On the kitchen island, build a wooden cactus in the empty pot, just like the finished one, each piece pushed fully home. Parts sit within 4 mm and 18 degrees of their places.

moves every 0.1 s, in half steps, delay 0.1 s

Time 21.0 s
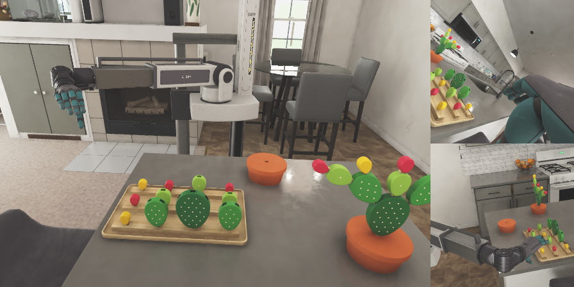C525 R393579447535577446541436435093t515490622i521603619m504605623r487605619l472602598e381559506

R500516498e500518498
R502506498
hold
hold
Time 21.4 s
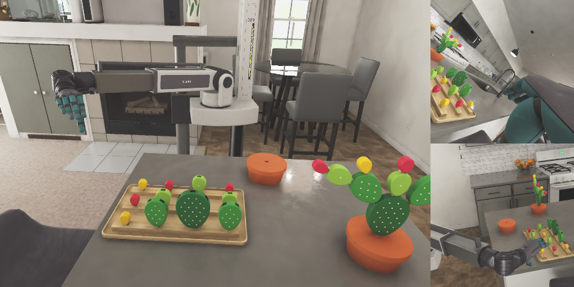C525 R393580447535577446541436435093t515490622i521603619m504605623r487605619l472602598e381561506

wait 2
Rm500499500
Ri498500500m500485501r500493502l500498501
Ri496500500m500461494r500464501l501481507
Ri495500500m501443477r501442485l504457503
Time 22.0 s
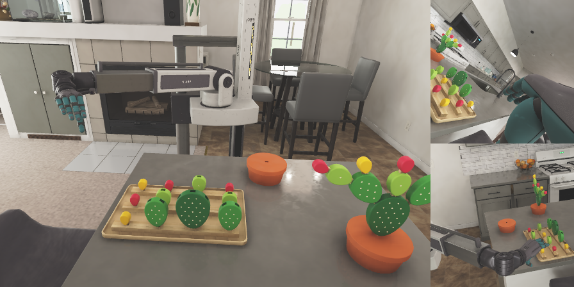C525 R393580447535577446541436435090t515490622i519603619m504586623r487592622l472596601e381562506

Rm502451466r503441464l509441481
Rm502472472r504464463l509454467
Rm501490485r503486474l507477471
Rm501497494l503494489
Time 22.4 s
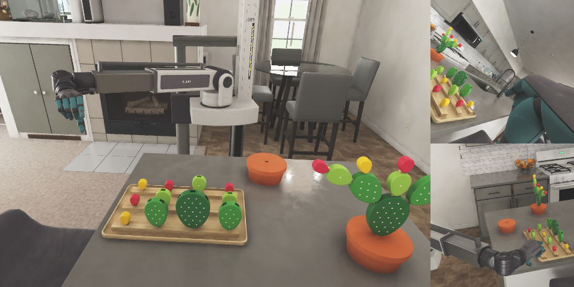C525 R393580447535577446541436435065t515490622i516603619m506537589r491533584l481534576e381562506

Rr500499494l501498495
R513502493504502502500t500504500i500497501m500500499
R531506487508508505500t500508500i499494502
R556510477511514509500t500510500i499491502l501500499
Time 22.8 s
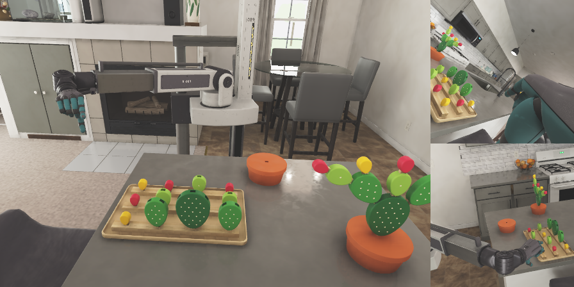C525 R396581446532578447540438433059t515494622i516600620m506536587r491532579l481532571e385561505

R577516469517518512500t500510500i500490502
R589518466521522514500t500510500i500491502
R596518463521524516500t500511500i500495501
R598520461521524516500t500510500i500495501
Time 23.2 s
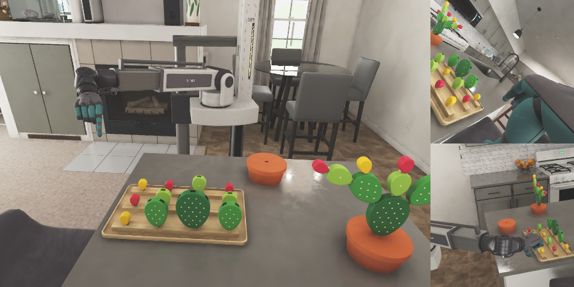C525 R416586439514589457533454417039t515509622i515589622m506536587r491532579l481532571e410557502

R598520461523524516500t500507500i500493501
R598520461523524516500t500506500i500491501
R598522461523524516500t500504500i500489500
R598522461523524516500t500504500i500490500
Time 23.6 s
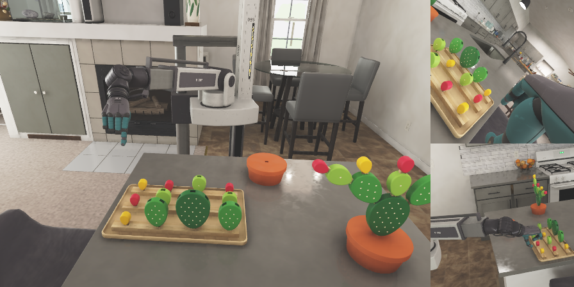C525 R437591431496596472521473406025t515516622i515577623m506536587r491532579l481532571e438554494

R596520461521526516500t500505500i500492500
R596522461521526516500t500506500i500498500
R596522461523524516500t500501499i500493499m500500499r500499499
R590522462523522514500t502519494i503476494m500499496r500499496l501500497
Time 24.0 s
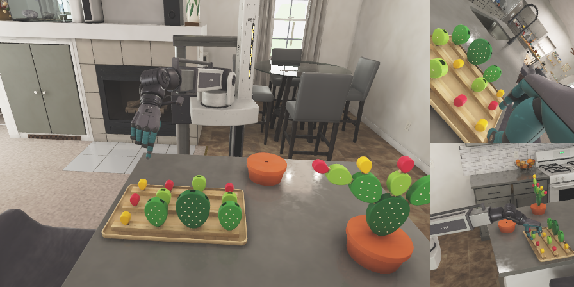C525 R457595424481598490505491401016t515522622i516568623m506536586r491531578l482532571e465553482

R584522464521522514500t500497500i500501500m500499500r500500499l501500500
R561528471515516511500t500497501i499509501m500500501
R528534484507510507500t499494502r500500501
R505528494
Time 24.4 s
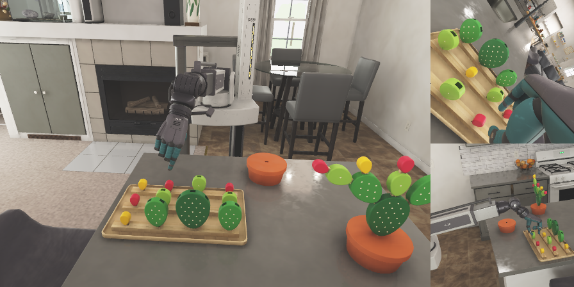C525 R468602419474596501495500400016t515523622i515571623m506536587r491531578l482532570e481555472

R498514500
hold
hold
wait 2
R498500498
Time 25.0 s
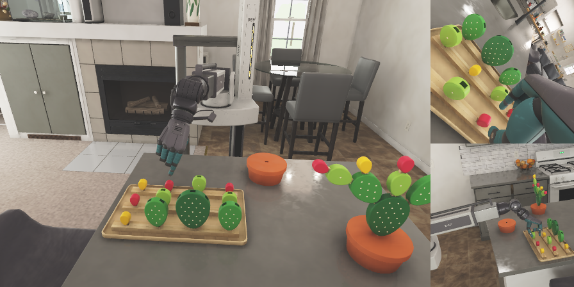C525 R468603419474597501495500400016t515523622i515571623m506536587r491531578l482532570e481557472

hold
R498500498
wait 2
R498504498i500502500
R497516494500498500500t500504500i500498500
R495530489t500505500
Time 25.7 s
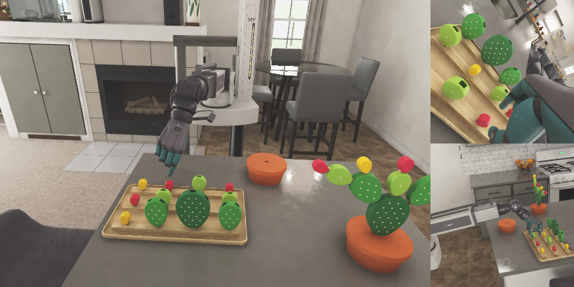C525 R467605418474597501496500400014t515525622i515571623m506536587r491531578l482532570e481558471

R491542489500498500500i500497500
R487550493t500504500i500497500
R488544495t500503500i500497500
R492536497t500503501i500497500
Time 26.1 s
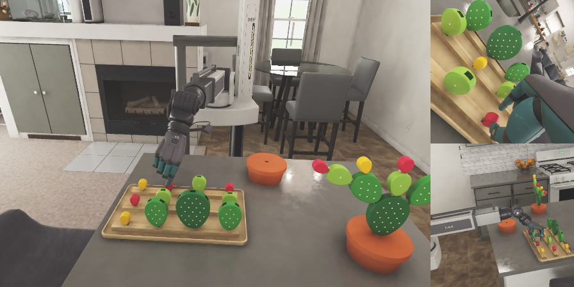C525 R465614417474597501497500400008t515529622i515568623m506536587r491531578l482532570e479566470

R496520500t500503500i500496499
Rt499504500i500495499
Rt500502500i500498500
Rt500499500i500502501
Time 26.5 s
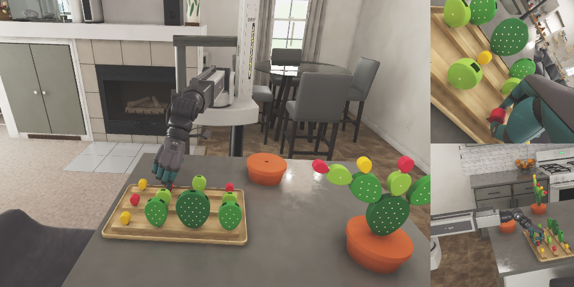C525 R464616417474597501497500400003t515532622i516563622m506536587r491531578l482532570e478568470

Ri500501500
Ri500497500
Ri500498500
Rt500501500
Ri500498500
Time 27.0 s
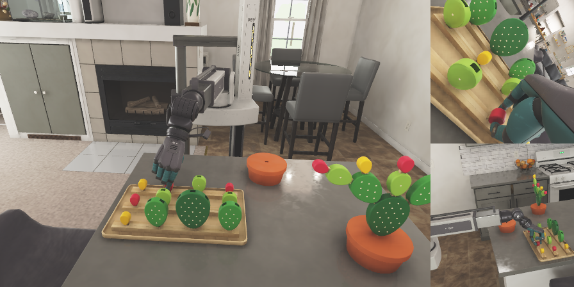C525 R464616417474597500497500400004t515530622i516563622m506536587r491531578l482532570e478568470

Ri501495499
hold
Rt500506498i500497499
Rt501512496i501494498m500499497r500499497l501500498
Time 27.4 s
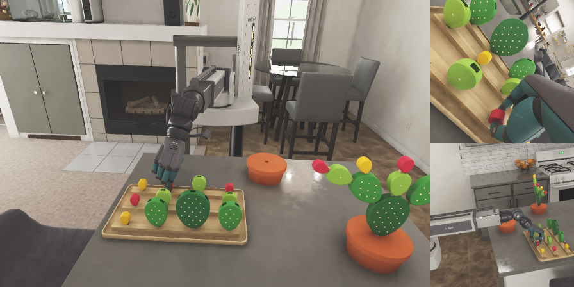C525 R464616417474597500497500400003t515530622i516560622m506536587r491531578l482532570e478568470

Rt502516494i502489497m500498496r500499496l502499496
R498498498t502514495i502487497m500498496r500499496
R498482498m500498496r500499496l502499496
R500464498m500498496r500499496l501499496
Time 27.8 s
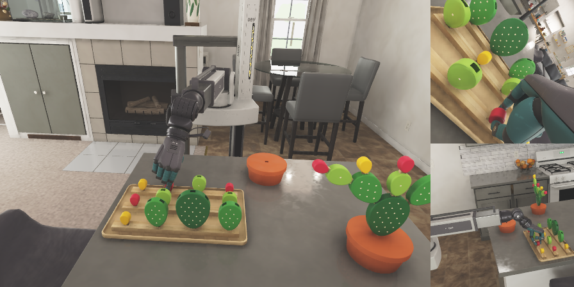C525 R464615417474597501497500400000t515533621i516561622m506534583r491530575l483531566e478566470

R499448490m500499496r500499496l501499496
R498438476i502489497m500499496r500499496l501500496
R498436454m501499496r500499496l501500497
R496438433m501499496r500499496l501500497
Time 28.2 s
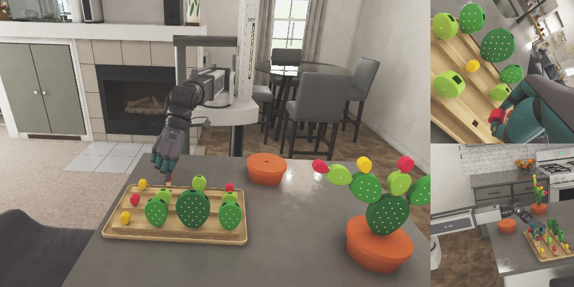C525 R464603414474597500497499400000t515532622i517560622m506533577r492529570l483530561e478556464

R496444429502502498500m500499496r500499496
R498456438m500500496r500500496l500501498
R498484458
R498514480
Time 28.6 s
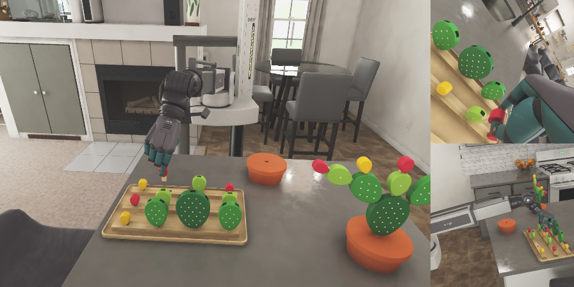C525 R464593400475597502496501400000t515532622i517560622m507532572r492528566l483530557e477547451

R499518494m500501498r500500497
hold
hold
hold
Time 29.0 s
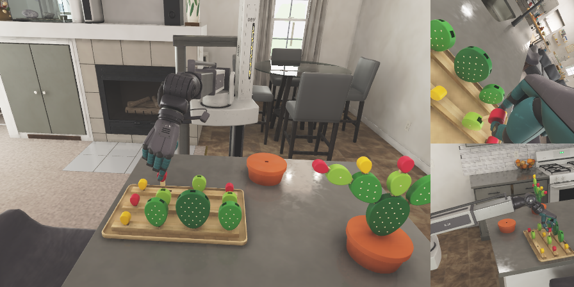C525 R463595399475597502496501400000t515532622i517560622m507533570r492528565l483531557e477549450

R500504500496502502500
R500506500492504501500
R500508502490506501500
R498508502490506501500
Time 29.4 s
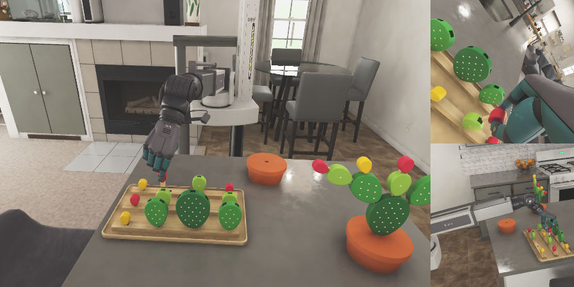C525 R463596399474597498493496400000t515532622i517560622m507533570r492528565l483531557e478552453

R500510502
R500510500
R498508498
R498506498
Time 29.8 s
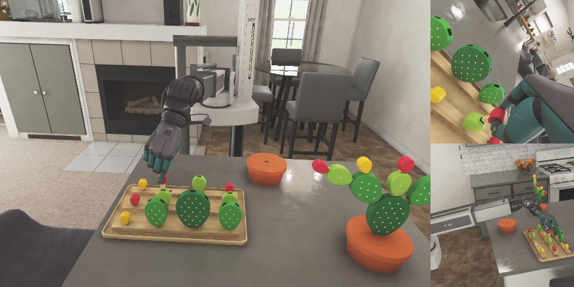C525 R463598399474596496492493401000t515532622i517560622m507533570r492528565l483531557e478554454

R500506500
R500506500t503514495i501489497
hold
hold
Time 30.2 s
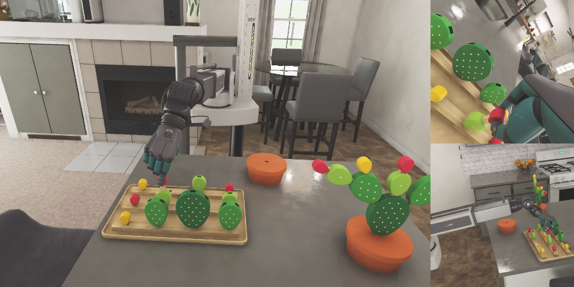C525 R463599399474596496492493401000t516532622i516560622m507533570r492528565l483531557e478555454

hold
R500502498502498498500t503523491i503481494m500500501r500501499l501500501
R498504498504498498500t505533484i506470487
R498506498t505534483
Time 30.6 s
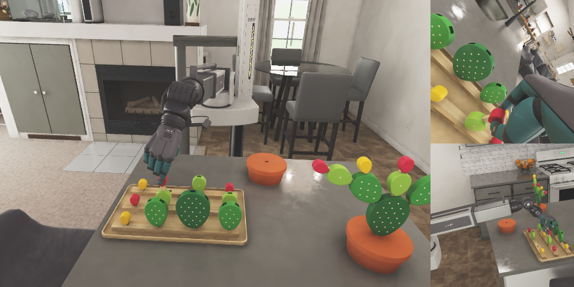C525 R463599399474597496492494400000t516532622i516559622m507533571r492529565l483531557e478555453

R500508498t505536482i506468485
R500510498m500500499r500500498
R500514498
R500516498
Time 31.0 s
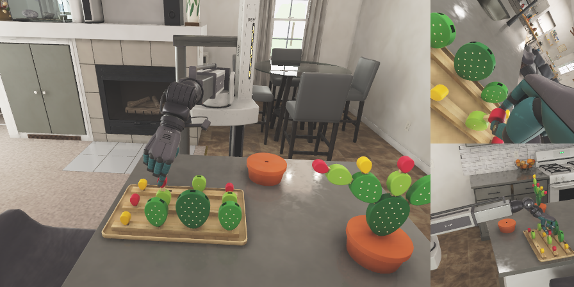C525 R463601399474597497492495400000t515533622i517559622m507533570r492529565l483531557e478556453

R500518498
R500520500
R500520500
R500516498
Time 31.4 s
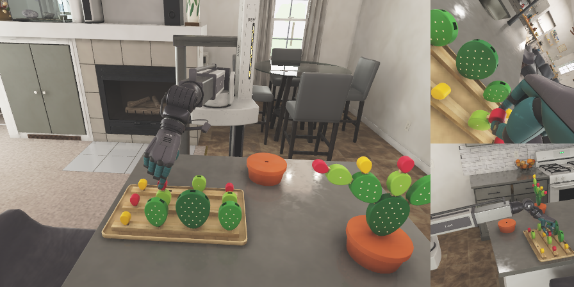C525 R463602399474597497492495400000t515533622i517559622m507533570r492529564l483531557e478557453

hold
R498512496
R498508498
R498508498
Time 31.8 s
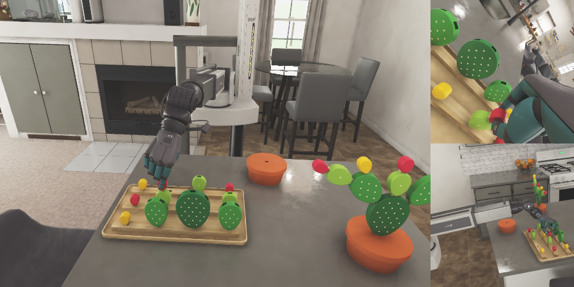C525 R464603399474597497492495400000t514533622i517559622m507533570r492529564l483531557e478557453

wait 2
Rt506527488i504475490l501500500
R498510498t502510497i501491498r500500499l501500500
R498508498t500499500i500501500r500500501l500500501
R500506498r500500501l500500501
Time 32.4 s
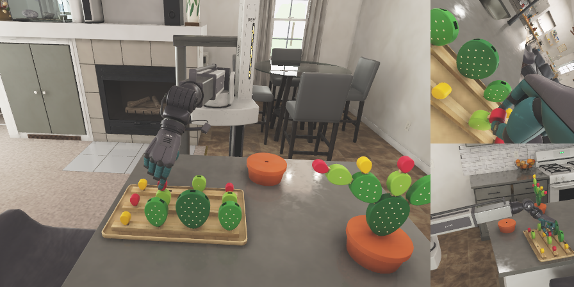C525 R463603399474597497492495400000t514532622i516560622m507533570r493529564l484531556e478558453

R502496498t500500499i500501500r500500499
R502488500r500500499
R506476501t500498499i499502500
R504466500t501495500i499507501m500500505r499500503l500500502
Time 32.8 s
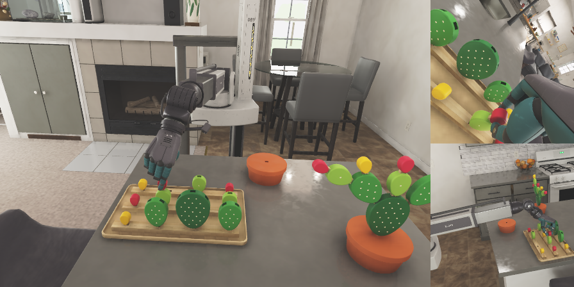C525 R464600399474597497492495400002t514530622i516562622m507533570r493529565l483531557e478555453

R482468498504498500500t501492500i499510501m500501510r499501507l500500505
R452478498506496501500t500494500m500502508r499501505l500499507
R430504498506496501500t500497500m500501503l499501508
R422526497506496499500i500501500m499501506r500501503
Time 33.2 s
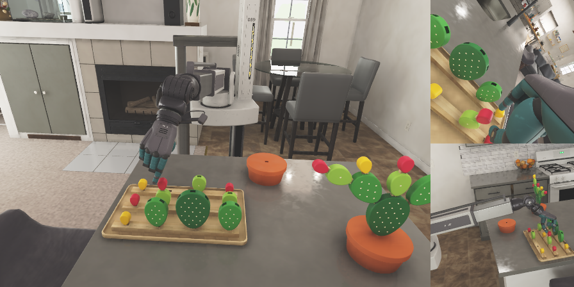C525 R458596399474597499494498400015t515523622i515571623m507534579r492530571l483530563e470551451

R442538497r500501503l500501504
R468538499502500500500m500501505r500501503
R488522501m500501503r499501503l500501502
Rm500501502l500501502
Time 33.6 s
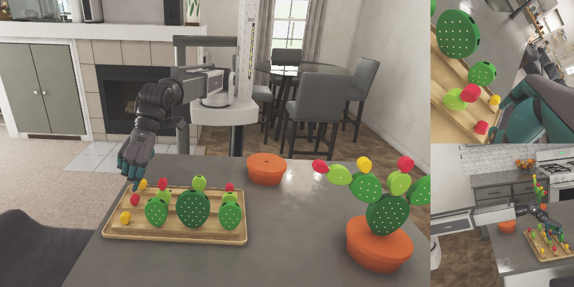C525 R447603399475597502495500400016t515523622i515572623m507535585r492531575l482531567e463556450

Rm500501502r500500502l500501502
R500500498l501501502
R500504498t501501501i500496500r500500501
R496516502500498502500t500504500i500493499
R494528503498498502500t500505500i500493499l500500501
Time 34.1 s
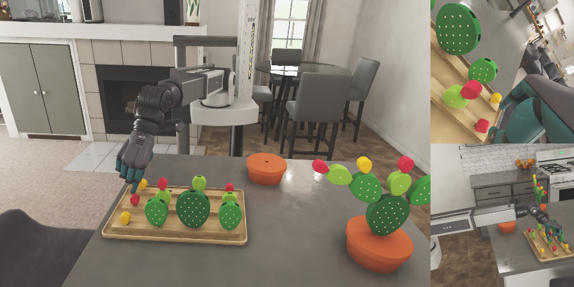C525 R447604399474597501496500400014t515523622i515569623m507536587r491531578l482532570e462558451

R490540503498498500500t500505500
R488546503t500504500i500499500
R488542501t500504500i500501500
R492532499t500504500
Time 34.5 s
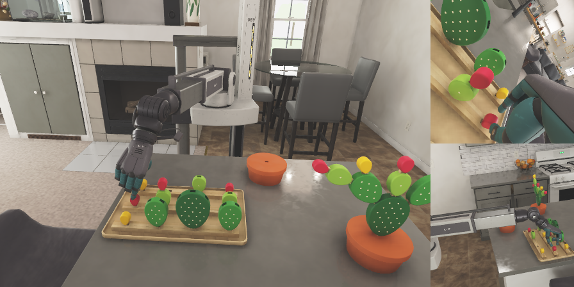C525 R444613399474597500497499400006t515529622i515564622m507536587r491532578l482532570e460566452

R496518500t500505500i500500501
R498506500t500502500i500501500
Rt500499500i500499500
Ri500497500
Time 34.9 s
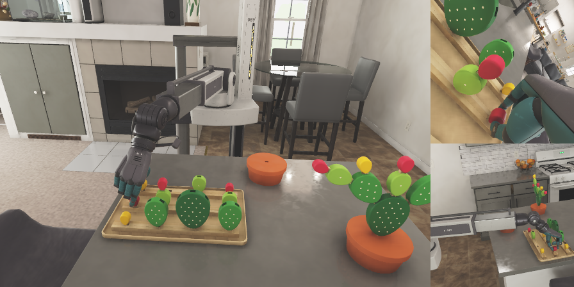C525 R444616400474597500497499400004t515531622i515565623m507536587r491532578l482532570e460568452

Ri501496500
hold
Ri501496499
Ri500495499
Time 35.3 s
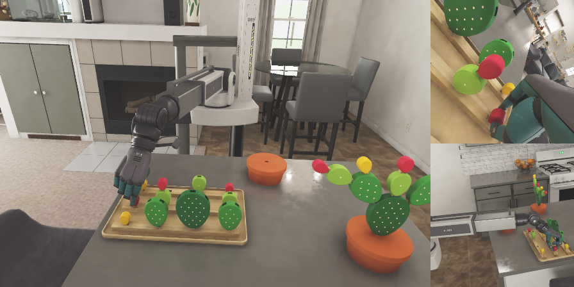C525 R443616399474597500497499400004t515530622i516561622m507536587r491532578l482532570e460568452

Rt500503499i499500500
Rt501509497i500496499m500500498r500499498l501500499
Rt501514496i501491498m500498496r500499496l501499496
Rt501514495i502487496m500498496l502499496
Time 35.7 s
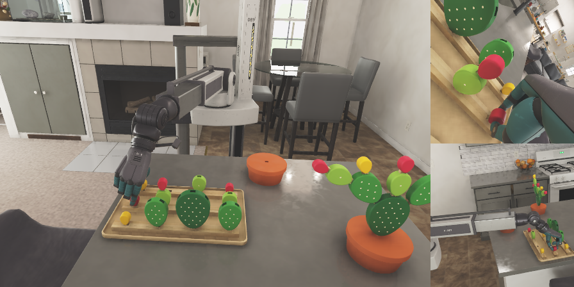C525 R443616399474597500497499400001t515532622i516561622m507536585r491531577l482532569e460568452

Rt501513496m500498496r500499496l502499496
Rt501514495i502487496m500498496r500499496l502500496
R500496498m500498496r500499496l501499496
R500480500m500499496r500499496l501499496
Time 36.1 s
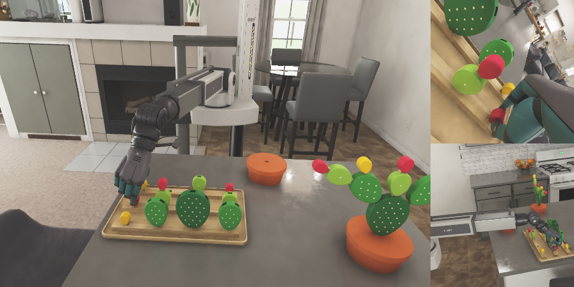C525 R443616399474597500497499400000t515532622i516560622m507533580r491530573l484531563e460567452

R502460498500500502500m500499496r500499496l500499496
R517444490499500508500t502514496m500499496r500499496
R536438477501500514500m500499496r500499496
R560444461502500520500m500499496r500500496l500501499
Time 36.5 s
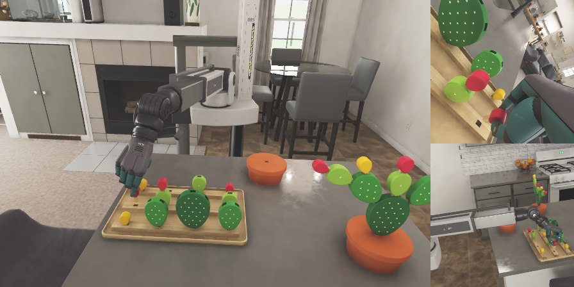C525 R449603396467594500497499400000t515532622i516560622m507532574r492528568l483530559e465558450

R573450450501502528500
R579454447501502530500m500500497r500500496l501501499
R581454447501502530500
R577456449501502530500
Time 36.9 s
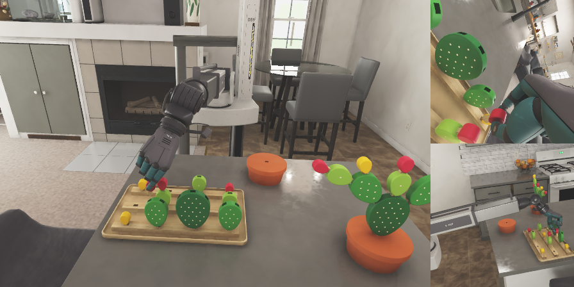C525 R463594386449586502496500400000t515532622i516560622m507531571r492528565l483531557e488552438

R566464456502502526500t502514495m500501498r500501497
R539490469502500518500
R514514483501500510500
R499516494
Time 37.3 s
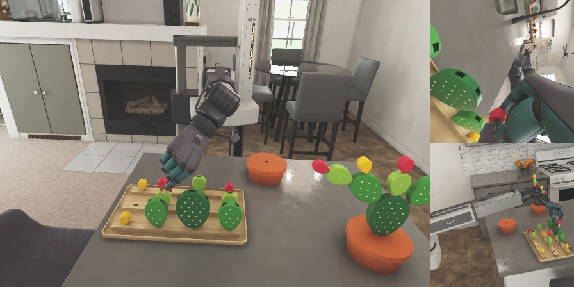C525 R472591380437578503495500400000t515532622i516560622m507532570r492529564l484531556e501552431

hold
hold
hold
R498502500498500500500
R496506502496500500500
